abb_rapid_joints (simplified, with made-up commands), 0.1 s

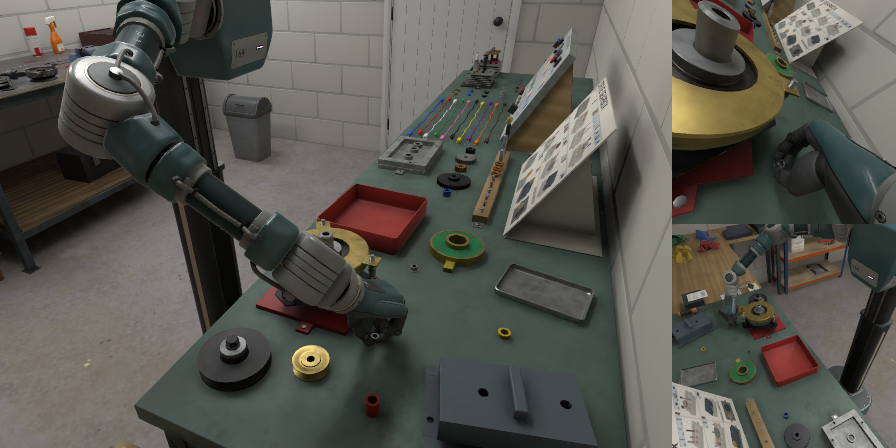R joints 63 62 -97 68 140 -40 -85, 536 -345 15, 3 5 -100, 55 83 6, 8, tips 14 36 124, 24 58 126, 6 59 125, -10 43 57, -22 41 52. Torso joints 823. Base. Camera 713 -849 534, -37 78 -51, 91 42 -2
MoveAbsJ [63.0,62.2,-96.9,67.7,140.1,-40.3,-85.0], v10, fine, tool0;
g_MoveTo 7.6;
Set_thumb [13.8,35.8,123.5];
Set_index [24.5,58.0,125.6];
Set_middle [5.6,58.7,125.5];
Set_ring [-9.7,42.9,56.9];
Set_little [-21.9,40.8,52.1];
Set_torso [823.0];
Set_base [0.0,0.0,0.0];

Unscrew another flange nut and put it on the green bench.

MoveAbsJ [62.9,62.2,-96.8,67.6,140.2,-40.4,-85.1], v20, fine, tool0;
g_MoveTo 19.6;
Set_thumb [13.8,27.8,124.5];
Set_index [24.5,66.0,125.6];
Set_middle [5.6,65.7,125.5];
Set_ring [-9.7,41.9,58.9];
Set_little [-21.7,40.8,52.3];
Set_base [0.0,-0.1,0.0];
